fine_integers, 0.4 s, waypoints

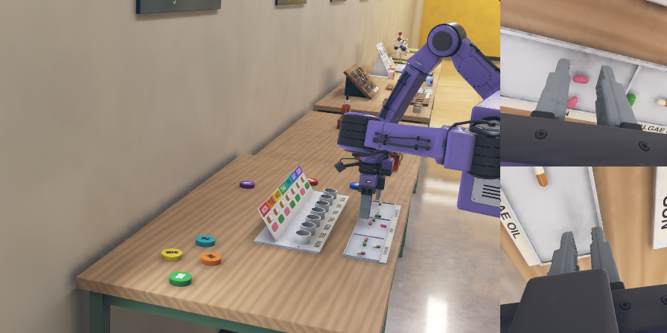R 455 -275 33, 1 0 -100, 99 16 1, 18. L 421 -93 33, 0 0 -100, 26 -97 0, 30. Base. Camera -117 1664 660, 45 -85 -27, -87 -48 6
45543,-27518,3306,20385,23849,82,1820,42107,-9287,3307,-31128,-4139,-35,3012,0,0,0

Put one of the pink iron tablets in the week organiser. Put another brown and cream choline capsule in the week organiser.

43301,-27965,2990,20477,23817,21,1820,40015,-9930,2950,-31108,-4274,-33,3012,-1,0,0
